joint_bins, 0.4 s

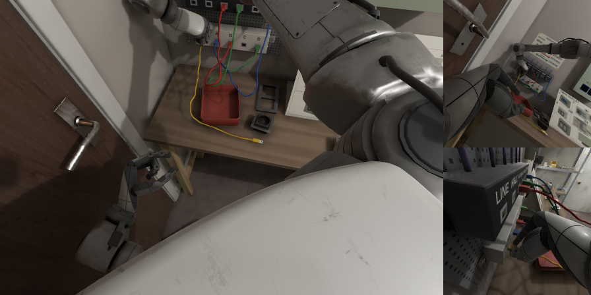R joints 94 34 -113 44 -91 100 -10, 741 -331 966, 31 -35 -88, -74 -67 1, 3, tips 16 36 134, 18 61 136, 7 49 67, -11 47 59. L joints -10 30 -51 132 -4 -8 82, 367 -29 933, 3 -99 -17, -94 3 -34, 12, tips 15 -31 134, 17 -70 135, 7 -47 80, -11 -44 71. Torso joints 716. Base. Head -31 60. Camera 112 -34 1397, 42 -25 -87, -51 -86 0

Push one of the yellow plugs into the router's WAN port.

128 128 128 128 128 128 128 12 127 121 129 127 136 130 128 128 128 128 128 128 128 128 128 128 128 128 128 30 128 128 128 128 128 128 128 128 128 128 128 128 128 128 128 128 128 128
